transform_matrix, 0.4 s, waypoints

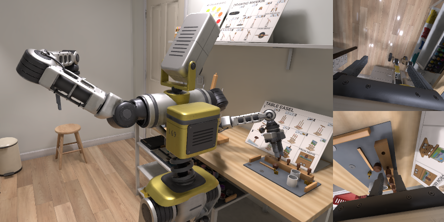R -94 -573 71, -44 0 -90, -1 -100 0, 27. L 382 315 329, 0 0 -100, 0 -100 0, 110. Base. Camera -662 505 612, 80 -52 -29, -54 -84 3
right matrix: 0.899 -0.007 -0.437 -0.094 -0.007 -1.000 0.003 -0.573 -0.437 0.000 -0.899 0.071; gripper: 0.027
left matrix: 1.000 0.001 0.001 0.382 0.001 -1.000 0.000 0.315 0.001 0.000 -1.000 0.329; gripper: 0.110
base: 0.000 0.000 0.000

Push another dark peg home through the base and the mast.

right matrix: 0.903 -0.016 -0.429 -0.094 -0.015 -1.000 0.006 -0.573 -0.429 0.001 -0.903 0.068
